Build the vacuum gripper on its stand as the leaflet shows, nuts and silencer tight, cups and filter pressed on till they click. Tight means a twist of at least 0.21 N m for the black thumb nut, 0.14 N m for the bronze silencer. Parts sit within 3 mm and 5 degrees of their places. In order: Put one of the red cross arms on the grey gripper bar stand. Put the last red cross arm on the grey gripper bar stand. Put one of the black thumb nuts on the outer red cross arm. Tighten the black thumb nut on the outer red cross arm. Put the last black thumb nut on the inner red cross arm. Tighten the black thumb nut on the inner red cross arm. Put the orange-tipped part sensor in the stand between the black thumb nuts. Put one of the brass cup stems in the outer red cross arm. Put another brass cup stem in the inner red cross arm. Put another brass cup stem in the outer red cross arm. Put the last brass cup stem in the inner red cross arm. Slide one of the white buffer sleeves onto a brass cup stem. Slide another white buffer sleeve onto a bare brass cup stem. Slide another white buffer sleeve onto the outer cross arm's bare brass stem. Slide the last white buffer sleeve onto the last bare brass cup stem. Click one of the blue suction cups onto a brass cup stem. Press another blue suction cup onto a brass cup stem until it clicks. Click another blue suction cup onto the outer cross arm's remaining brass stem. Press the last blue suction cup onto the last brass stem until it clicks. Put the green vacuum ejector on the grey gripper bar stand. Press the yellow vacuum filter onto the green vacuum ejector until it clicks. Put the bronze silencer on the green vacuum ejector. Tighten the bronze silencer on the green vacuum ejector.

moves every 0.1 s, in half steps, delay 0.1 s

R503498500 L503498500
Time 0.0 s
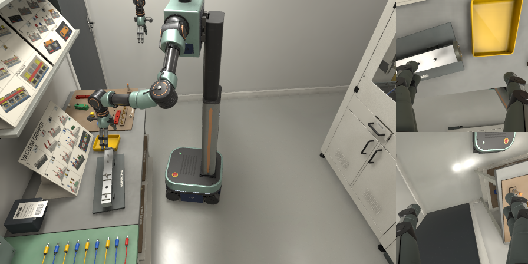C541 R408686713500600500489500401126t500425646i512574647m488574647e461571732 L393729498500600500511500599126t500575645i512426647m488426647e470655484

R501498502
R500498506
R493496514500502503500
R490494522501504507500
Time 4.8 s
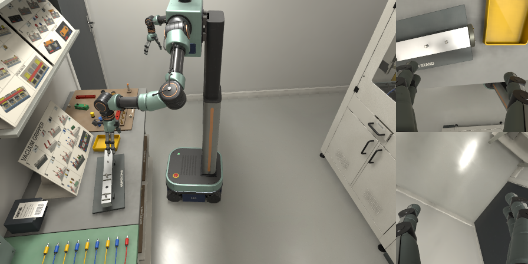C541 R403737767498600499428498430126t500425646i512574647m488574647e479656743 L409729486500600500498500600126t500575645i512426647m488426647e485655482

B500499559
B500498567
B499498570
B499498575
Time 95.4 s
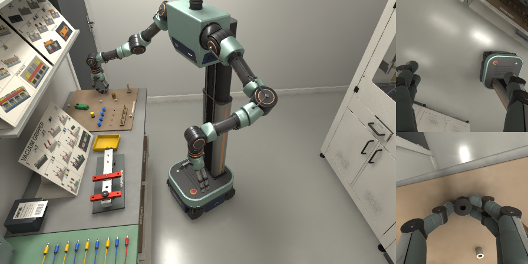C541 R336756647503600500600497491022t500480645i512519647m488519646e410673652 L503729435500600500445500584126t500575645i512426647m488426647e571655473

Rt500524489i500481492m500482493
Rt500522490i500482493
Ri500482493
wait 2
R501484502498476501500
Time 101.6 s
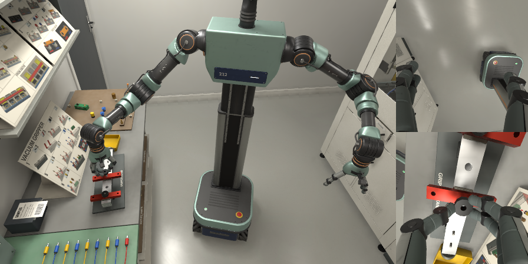C541 R399736448498600502411499454018t500483644i512517646m488518646e439673517 L662729424500600500402500519126t500575645i512426647m488426647e683654499

hold
R503498497501500502500
R504496499
R504496502500500503500
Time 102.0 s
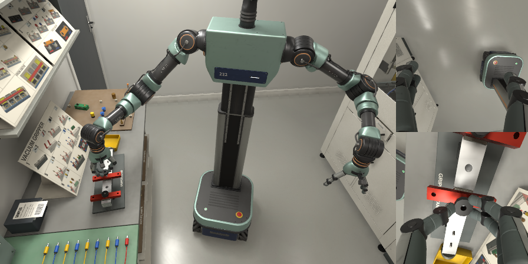C541 R399736447497600502411498454018t500483644i512517646m488518646e439674516 L663729424500600500402500519126t500575645i512426647m488426647e683655499

hold
hold
hold
hold
R498500501
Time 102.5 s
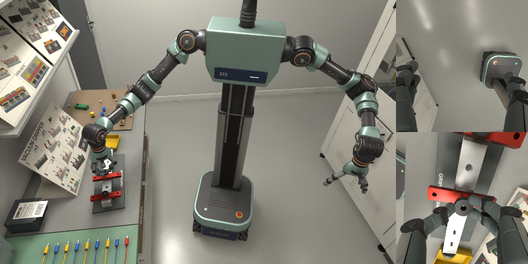C541 R400736448496600502411497454018t500483644i512517646m488518646e439674517 L663729424500600500402500519126t500575645i512426647m488426647e683655499

R498502504
R498504504
R500504503
R501504502
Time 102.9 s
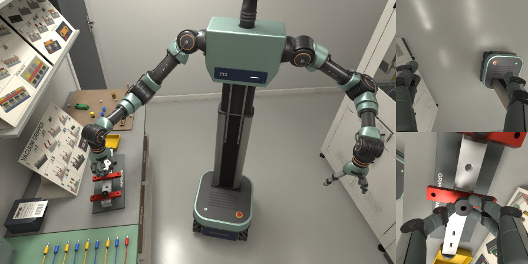C541 R399736448496600502411497454018t500482644i512517646m488517646e440674517 L663729424500600500402500519126t500575645i512426647m488426647e683655499

R500506503
R500508503
R500506503
R500506503
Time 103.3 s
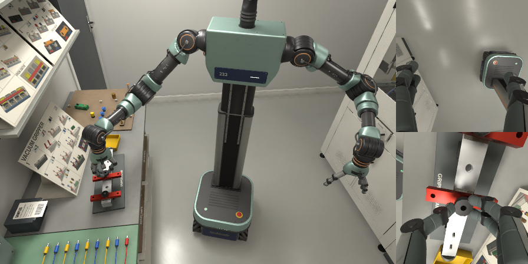C541 R399738448496600502411498454018t500482644i512517646m488517646e440674516 L663729424500600500402500519126t500575645i512426647m488426647e683655499

R500506503
hold
hold
hold
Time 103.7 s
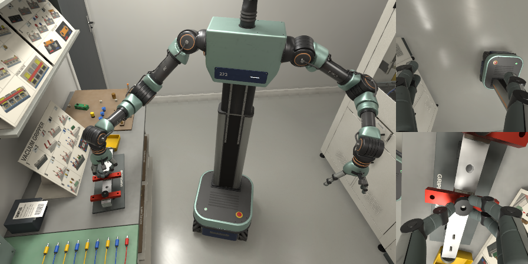C541 R399739448496600502411497454018t500482644i512517646m488517646e440675516 L663729424500600500402500519126t500575645i512426647m488426647e683655500

R498502501502546499500t500519492i500485495
R498502501502592499500t500516493i500487495m500487495
R497502500500608500500t500514494i500489496m500488496
R497502500500610500500t500513495i500490497m500490497
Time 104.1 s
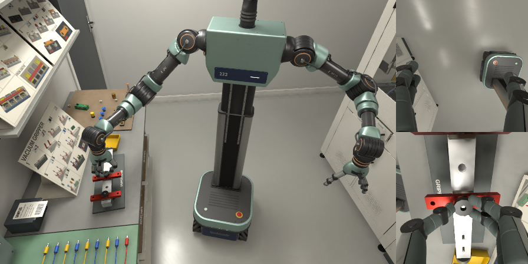C541 R399739447498600504400498504018t500482644i512517645m488517646e441674514 L663729424500600500402500519126t500575645i512426647m488426647e683655499

R497502500500614500500t500512496m500491497
R497502500503612500500i500492498
R497502500503612500500t500511496m500492497
R496502501500614500500
